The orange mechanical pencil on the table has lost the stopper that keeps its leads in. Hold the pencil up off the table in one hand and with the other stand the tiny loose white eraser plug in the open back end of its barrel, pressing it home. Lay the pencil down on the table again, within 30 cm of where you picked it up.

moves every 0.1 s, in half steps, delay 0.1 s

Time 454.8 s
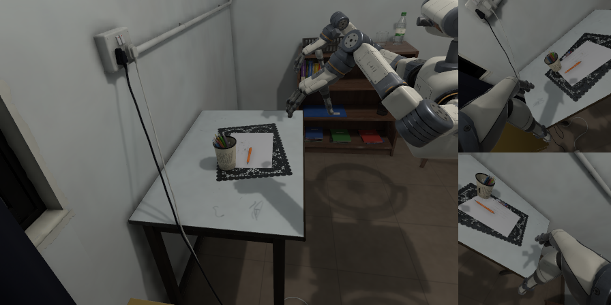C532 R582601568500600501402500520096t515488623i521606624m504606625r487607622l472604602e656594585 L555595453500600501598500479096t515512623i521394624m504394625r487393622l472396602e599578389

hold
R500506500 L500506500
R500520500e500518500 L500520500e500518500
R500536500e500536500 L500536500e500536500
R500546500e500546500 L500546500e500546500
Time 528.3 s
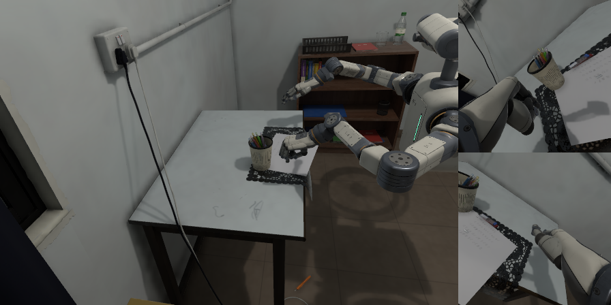C532 R570638558480598494404482522000t552591584i518605624m503603625r484612617l462604599e661618586 L543650470475597507592526472000t521456580i517452625m506456574r490460566l478461560e594612392

Rt477469494i501477497m502481463r503470457l506462461
Rt487483496i500496499l505491476
Rt495495498i501496499m500499496r500499493l504500493
R502504499t497498499i500496499r500500495l501500495 L500502500
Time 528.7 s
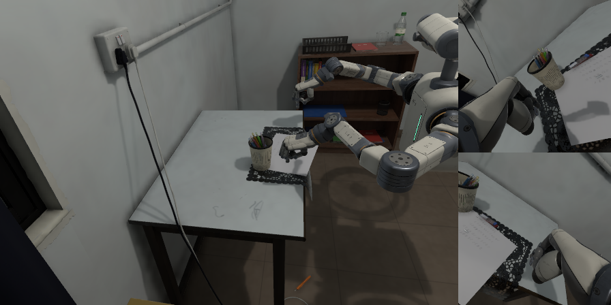C532 R570638558480598494404482522000t525547582i516554626m506544576r490540571l477538565e661618586 L543650470475597507592526472000t521456580i517452625m506456574r490460566l478461560e594612392

R503520490505504502500t498498499i500496499l501501496 L498510501
R505542483512506504500i500497499l500501497 L494520502
R501568478514506504500t499499499 L486536503
R495588480514508504500t499499499 L480548503
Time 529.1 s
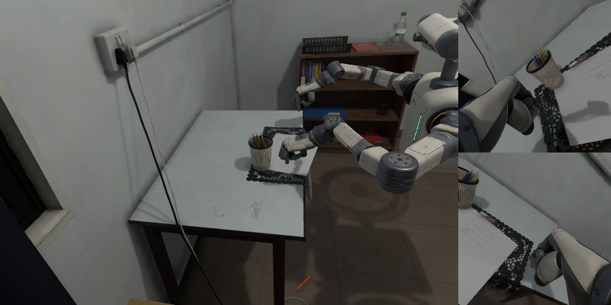C532 R571643557478598498405479524000t522545581i517549625m506543574r490540567l478539560e662619586 L542652471475597507592526472000t521456580i517452625m506456574r490460566l478461560e594613393

R485592486510506503500 L478550503e496516508
R479580495507502502500 L480542505
R481558500 L486530503
R488536502 L492522501
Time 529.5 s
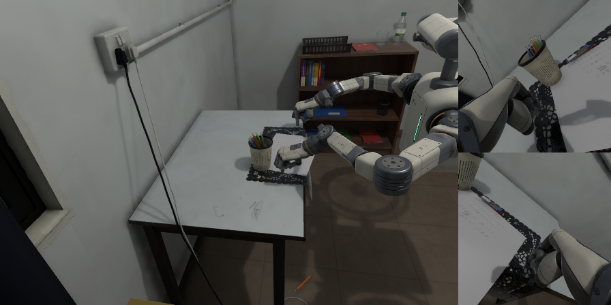C532 R568660554476597506407475526000t521544580i517548625m506543574r490540566l478539560e659627584 L538662471475597507592526472000t521456580i517452625m506456574r490460566l478461560e593617395

R494524502 L496516501
R498520501 L500518500
R500518500 L500518500
R500514500 L500514500
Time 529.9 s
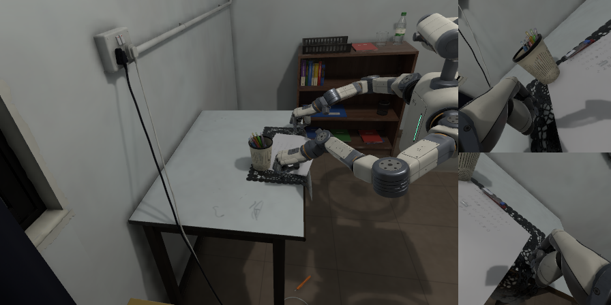C532 R566667554476597507407475526000t521544580i517548625m506543574r490540566l478539560e658630583 L537667472475597507592526472000t521456580i517452625m506456574r490460566l478461560e593619395

L500508500
R502510499
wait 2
L500508500
hold
L500510500
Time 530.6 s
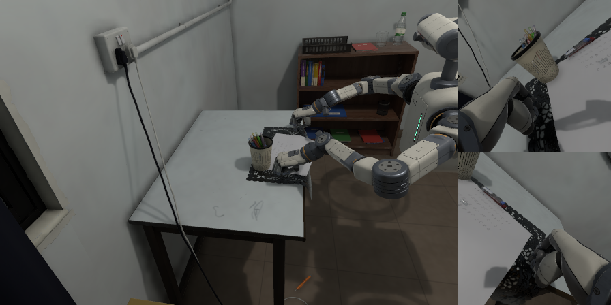C532 R566667554474596507407474526000t521544580i517547624m506543574r490540566l478539560e659630583 L536668472474596508592527472000t521456580i517453624m506456574r490460566l478461560e593620396

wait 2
R491510503 L494508502
R477508508 L489508504
R462508511i500501501 L479508505i499498501
R453508516i499504502 L473508507i499497501
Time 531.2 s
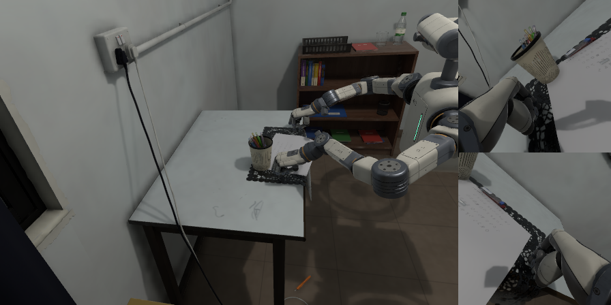C532 R564667555475597507407474526000t521544580i518544623m506543574r490540566l478539560e657630583 L535668472475596508592527472000t521456580i518454624m506456574r490460566l478461560e593620396

R449508518 L471508508i499496501
R449508518500502500500i499505502e464506487 L471508508
R448508516i499507503 L469508509i499495501
R447508518i499508502 L469508509i499495501
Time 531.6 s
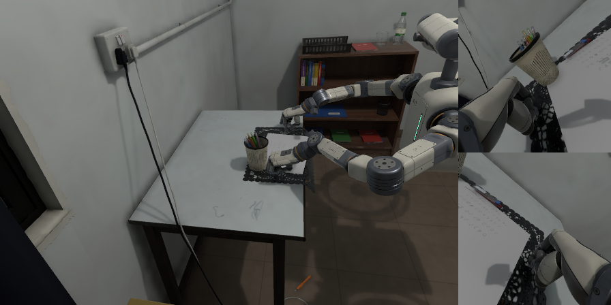C532 R553667558475597507407474526000t521544580i518544623m506543574r490540566l478539560e650632580 L529668474475596508592526472000t521456580i518455624m506456574r490460566l478461560e591620400

R447508518i499506502 L469508509
R449508518i499504501 L469508509e491496522
R448508516i499505502 L469508509e491494522
R448508516i499503501 L472508510i499494502
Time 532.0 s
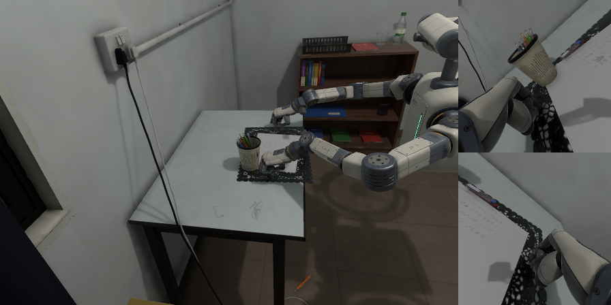C532 R542667561475597507407474526000t521544580i517548624m506543574r490540566l478539560e641633576 L523668476475596508592526472000t521456580i518455624m506456574r490460566l478461560e589619404

R448508516i499505502 L472508510
R447508518 L470508510i499494502
R446506516 L469510509i499494502
R448506516 L469510509
